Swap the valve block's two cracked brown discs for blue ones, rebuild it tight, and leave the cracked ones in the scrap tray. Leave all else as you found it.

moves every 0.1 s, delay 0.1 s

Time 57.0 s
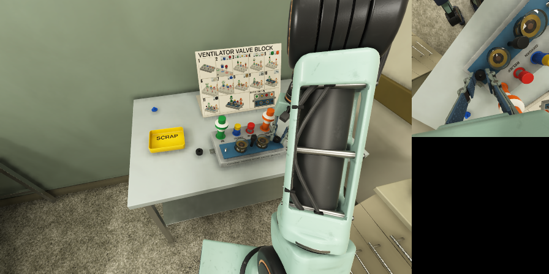C549 R572638369500600500405500532028e536520305

R500499500500454500500
R500499500500444501500
R500499500500442501500
R499499500500442501500
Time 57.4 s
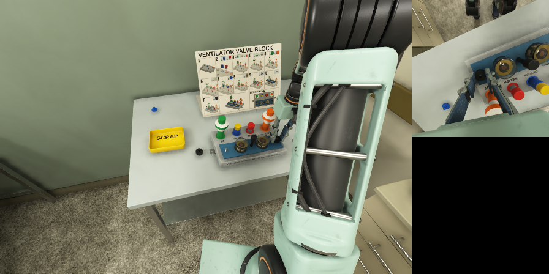C549 R572638369501600500409501458027e541519303

R499499500500442501500
R499499500499442501500
R500499500499443501500
R500499500499442501500
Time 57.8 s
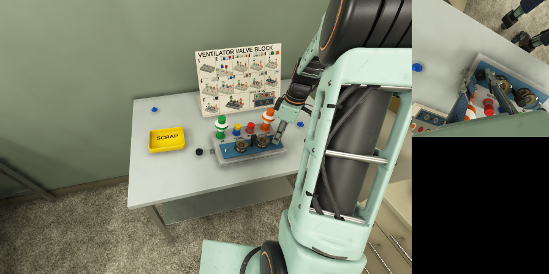C549 R572638369501600501473501404027e547518301

R500499500499442501500
R499499500499442501500
R500500499499442501500
R500500499499443500500
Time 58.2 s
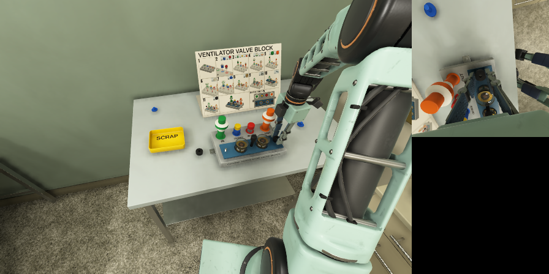C549 R572638369500600501547501412027e552517300

R500500499499442500500
R500500499499442500500
R500500499499442500500
R500500499499442500500
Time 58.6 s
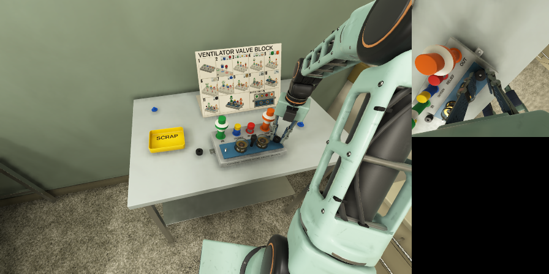C549 R572638369500600501598500478027e557518298

R500500500499442500500e516503497
R500500500500442500500
R500500500500442500500
R500500500500442500500
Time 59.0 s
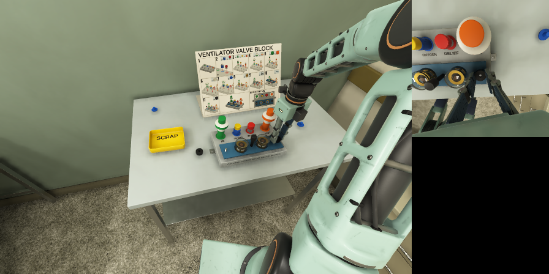C549 R572638369500600500580500560027e564519297

R501500500500442500500
R501500500500442500500
R501500500500442500500
R501500500501442500500
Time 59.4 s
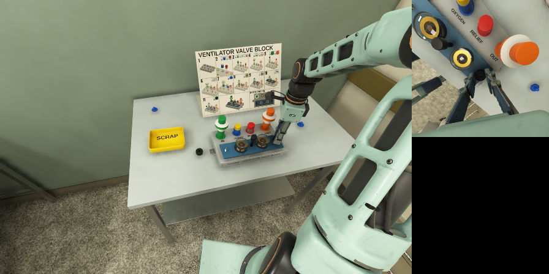C549 R572638369500600500506500600027e570520295

R500500500501442500500
R500500500501442500500
R500500501501442500500e521508495
R500500501501442500500
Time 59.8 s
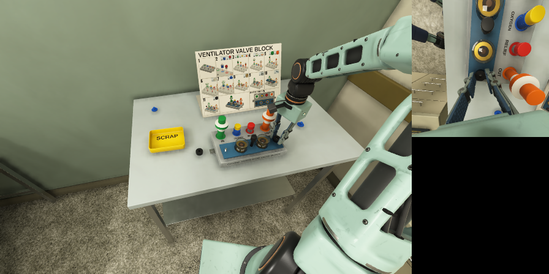C549 R572638368500600500420500561027e578523293

R500500501501446500500
R500500501501463500500
R500500501500482501510
hold
